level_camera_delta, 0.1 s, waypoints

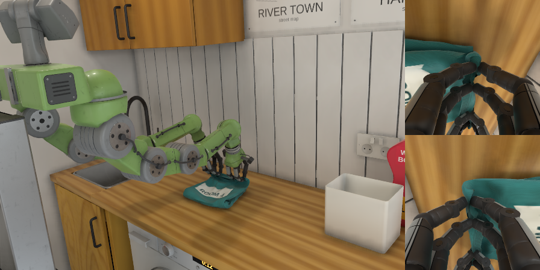R 110 597 1453, 14 93 35, -60 36 -71, 0, tips 18 -13 146, 18 4 148, -18 4 147, -18 -5 147. L 15 596 1531, 34 93 16, 57 -34 75, 0, tips 18 14 145, 18 -2 145, -18 -6 147, -18 7 147. Base. Camera 1567, -2 27 96, 100 8 0

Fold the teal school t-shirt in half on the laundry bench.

R503508507500500500499t500525486i500463473m500466476r500535476 L502509508503500498500t500479489i500531479m500536475r500464476 B500500500
